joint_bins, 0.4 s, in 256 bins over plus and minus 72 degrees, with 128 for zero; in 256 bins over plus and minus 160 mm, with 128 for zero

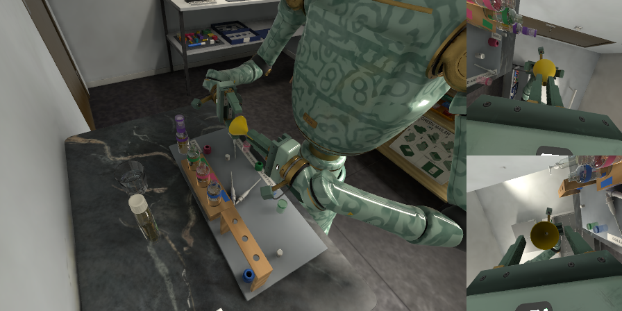R joints 8 26 -20 115 120 -62 34, 393 -40 211, 19 98 0, 0 0 -100, 78. L joints 14 38 -36 118 123 -38 24, 381 26 210, 22 -98 0, 0 0 100, 11. Torso joints 322. Base. Camera 645 370 607, -35 -57 -74, -88 47 6

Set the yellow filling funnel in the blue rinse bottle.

128 128 128 128 128 128 128 119 128 128 128 128 128 128 128 19 128 128 128 128
